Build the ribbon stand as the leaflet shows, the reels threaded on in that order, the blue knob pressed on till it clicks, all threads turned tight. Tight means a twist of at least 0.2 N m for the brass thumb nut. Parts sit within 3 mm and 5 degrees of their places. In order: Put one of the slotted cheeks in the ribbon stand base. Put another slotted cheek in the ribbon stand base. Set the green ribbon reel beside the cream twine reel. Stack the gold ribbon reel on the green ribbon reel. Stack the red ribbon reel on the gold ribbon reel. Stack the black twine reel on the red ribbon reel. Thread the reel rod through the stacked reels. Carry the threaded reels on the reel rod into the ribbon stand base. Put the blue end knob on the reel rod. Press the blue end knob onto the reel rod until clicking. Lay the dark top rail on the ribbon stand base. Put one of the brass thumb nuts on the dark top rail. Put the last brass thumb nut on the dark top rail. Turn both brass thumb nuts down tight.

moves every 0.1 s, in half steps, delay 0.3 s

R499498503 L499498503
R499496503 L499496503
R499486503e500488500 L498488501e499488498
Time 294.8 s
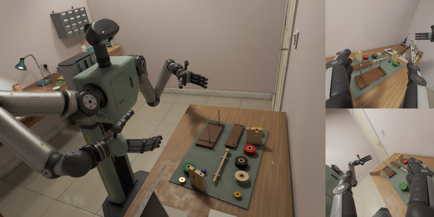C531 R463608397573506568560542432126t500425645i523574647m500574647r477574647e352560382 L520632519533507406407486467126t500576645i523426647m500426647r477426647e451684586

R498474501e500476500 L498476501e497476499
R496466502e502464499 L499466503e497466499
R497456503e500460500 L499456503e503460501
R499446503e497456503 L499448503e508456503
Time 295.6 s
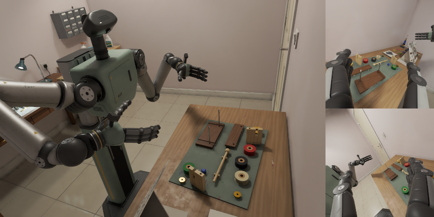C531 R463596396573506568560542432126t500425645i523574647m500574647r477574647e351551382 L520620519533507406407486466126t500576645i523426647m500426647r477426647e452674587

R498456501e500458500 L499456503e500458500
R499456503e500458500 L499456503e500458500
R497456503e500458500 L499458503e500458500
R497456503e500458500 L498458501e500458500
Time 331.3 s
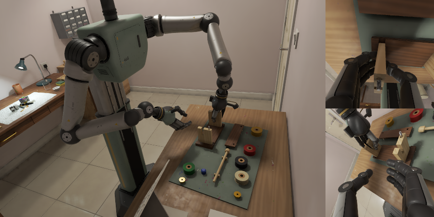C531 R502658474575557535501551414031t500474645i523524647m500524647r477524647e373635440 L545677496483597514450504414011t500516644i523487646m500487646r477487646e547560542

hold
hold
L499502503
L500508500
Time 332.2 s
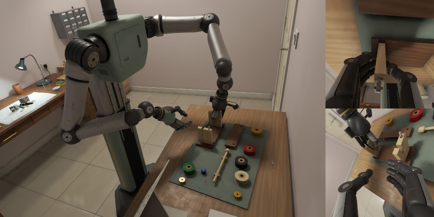C531 R502658474575557535501551414031t500474645i523524647m500524647r477524647e373635439 L545677496483597515450504414011t500516644i523487646m500488646r477488646e547560542

L500502500t500501500i500501500m500501500r500501500
Li500499500m500499500r500499500
hold
Lt500500499i500499500m500499500r500499500
Lt500501500i500499500m500499500r500499500
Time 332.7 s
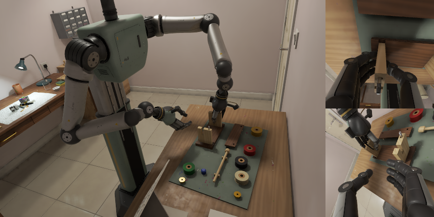C531 R502658474575557535501551414031t500474645i523524647m500524647r477524647e373635439 L546678496483597515450504414013t500518645i523487647m500487647r477487647e547560542

Lt500505500i500495500m500495500r500495500
Lt500510500i500491500m500491500r500491500
Lt500508500
Lt500504500i500494500m500494500r500494500
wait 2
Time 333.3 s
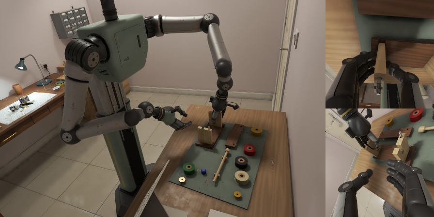C531 R502658474575557535501551414031t500474645i523524647m500524647r477524647e373635439 L546678496483597514450504414025t500524645i523480647m500480647r477480647e547560542

R493504485495498499500t500499500i500501500m500502500r500502500 L500480500
R488510465486494497500t500495500i500505500m500505500r500505500 L503458498
R482516443480488493500t500492500i500508500m500508500r500509500 L507438496
R478520432475486494500t500489500i500511500m500511500r500511500 L506432494
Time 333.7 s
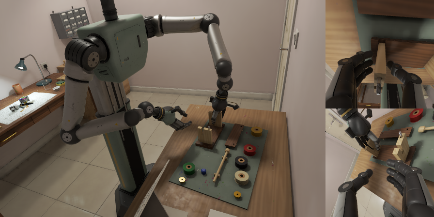C531 R502658474575557535501551414032t500474645i523524647m500524647r477524647e373635439 L546677496483597515450504414032t500526645i523476647m500476647r477476647e547560542

R477524423473486493500t500488500i500511500m500511500r500511500 L507440496500498500500
R476524421470484492500 L503458498
R476524421470484492500 L503478501
R478524420470484492500
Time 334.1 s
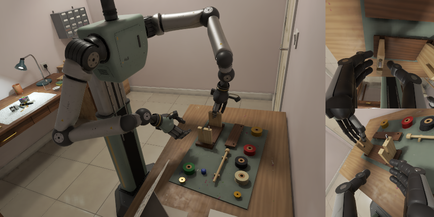C531 R498662461575559531511536407048t500466645i523533647m500533647r477533647e369630432 L547664494483598514450504414032t500526645i523476647m500476647r477476647e548553544

R478524420470486492500t500499500
R475524419470486492500
R476524421472484491500
R477524423473484493500
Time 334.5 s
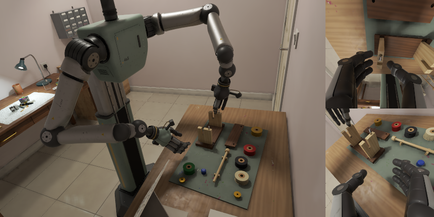C531 R494668442575561527524513404061t500460645i523538647m500538647r477538647e364623423 L548660494483598514451504413032t500526645i523476647m500476647r477476647e548550545

R485528428473486493500
R493530439475488494500
R508526467485492498500
R519522493493498500500
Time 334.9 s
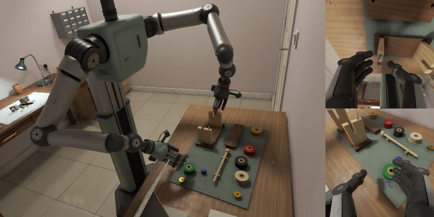C531 R489674425575562523535491407061t500460645i523538647m500538647r477539647e361616416 L548660494483598514450504413032t500526645i523476647m500476647r477476647e548550545

R515514505
hold
R499498503
hold
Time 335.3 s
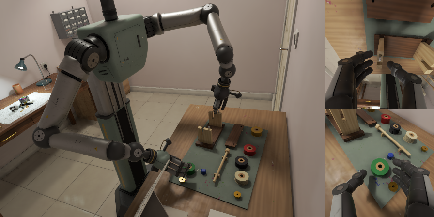C531 R492680418576562520539481410061t500460645i523538647m500538647r477539647e363617415 L548661494483597514450504413032t500526645i523476647m500476647r477476647e548550545

hold
hold
R501498502
L499500503
hold
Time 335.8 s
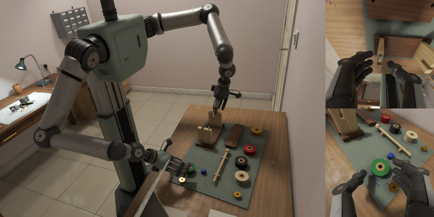C531 R492680418576562520539481410061t500460645i523538647m500538647r477539647e364617415 L548660494483598514450504413032t500526645i523476647m500476647r477476647e548550545

hold
hold
R511508507
R521518511500498500500
R524522509
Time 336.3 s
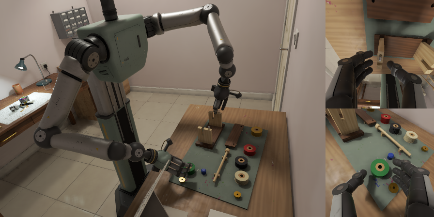C531 R492680418576562520539481410061t500460645i523538647m500538647r477539647e364618415 L548661494483597514450504413032t500526645i523476647m500476647r477476647e548550544

R521516508500500500500
R510508505
hold
hold
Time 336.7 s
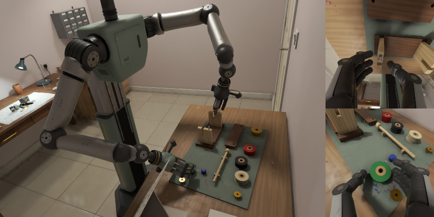C531 R497684420576562520540481410061t500460645i523538647m500538647r477539647e369622416 L548661494483597514450504413032t500526645i523476647m500476647r477476647e548550544

R499498503
hold
Rt500504500i500496500m500496500r500496500 L504502500500500496500t500503500i500496500m500496500r500496500
Rt500507500i500493500m500493500r500493500 L511504496496500489500t500507500i500492500m500492500r500492500
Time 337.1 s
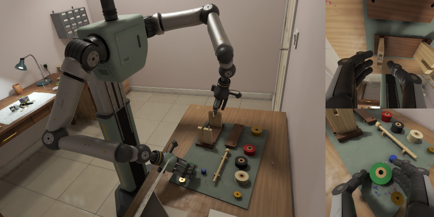C531 R497684420576562520539481410061t500460645i523538647m500538647r477539647e369622417 L548661494483598514450504413032t500526645i523476647m500476647r477476647e548550544

Rt500510500i500490500m500490500r500490500 L518508491493502481500t500510500i500490500m500490500r500490500
Rt500501500i500499500m500499500r500499500 L527512486489502474500t500512500i500489500m500489500r500489500
Rt500503499i500499499m500498499r500499499 L532514483489500469500t500510500i500491500m500491500r500491500
Rt500508498i500498499m500496498r500498499 L534516482488500468500
R500488500t500513497i500495499m500493498r500495499 L534516479487500466500
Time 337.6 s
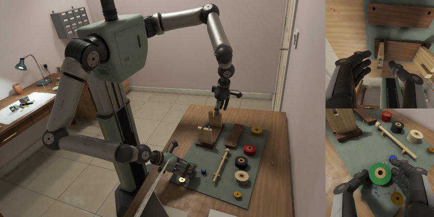C531 R498684420576562520539482410051t500465645i523533647m500533647r477533647e369622417 L551662493491599512450506413043t500531645i523470647m500470647r477470647e548550545

R504468500 L533516480485502467500e502522499
R525458492499504498500t500512497i500494499m500489498r500493499 L533516480485502467500e503530501
R555462479498512497500t500511498m500488499r500492499 L534518482487500466500
R579470469497516495500 L534518479487500466500
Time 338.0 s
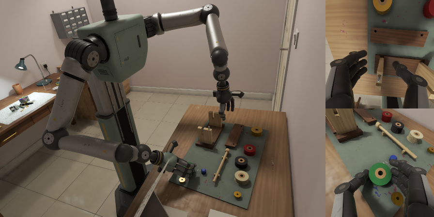C531 R498684420576562520539481410048t500468644i523530646m500534646r477531646e369622416 L559665488514599504452510413060t500540645i523462647m500462647r477462647e548550544

R589474465497516495500t500511498i500498500r500491499 L535516477485502467500
R591478464497516495500t500511498i500498500r500489498e576526503 L534518479485500467500e498542497
R591480464496518493500r500488498e579522504 L534518482487500466500e498550497
R585484467497518495500i500498500m500492498 L534518482487500466500e495548491
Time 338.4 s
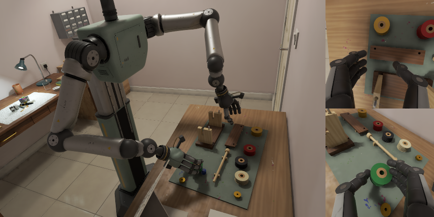C531 R508676416578561514532480408041t500471644i523525645m500530646r477531646e376625416 L567669483539592495455514412061t500541645i523461647m500461647r477461647e547556543

R582492469497516495500 L534518479487502466500e494550494
R569500475497512495500 L534520479486502469500e491548493
R549510485498508497500 L539524479487500471500e489552493
R524512493 L538526482491500477500e490542492
